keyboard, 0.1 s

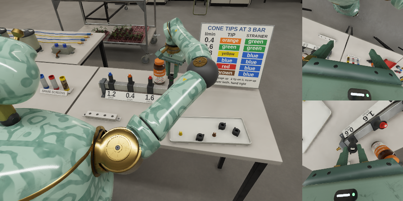R 78 518 766, -1 100 0, -83 -1 56, 28. L -482 303 513, 0 100 1, -100 0 5, 110. Base. Camera 674, -2 66 75, 100 4 0

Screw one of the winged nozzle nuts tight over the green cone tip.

R> f4 x6
